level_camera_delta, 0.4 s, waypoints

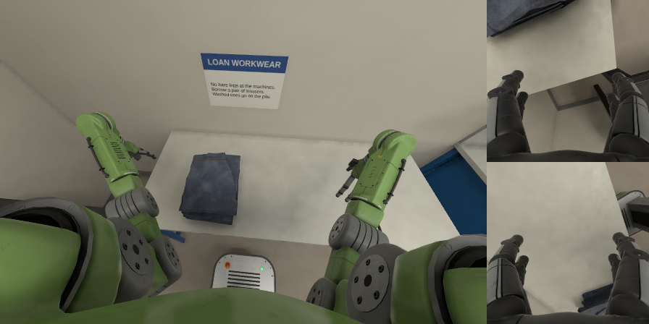R 445 618 314, 0 100 0, -58 0 -82, 126, tips 19 -74 146, 18 74 146, -18 75 146, -18 -74 146. L -466 612 390, 0 100 0, -43 0 -90, 126, tips 18 74 147, 18 -74 147, -18 -74 146, -18 74 146. Base. Camera 883, 0 82 57, 100 0 0

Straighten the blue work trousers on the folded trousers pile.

done
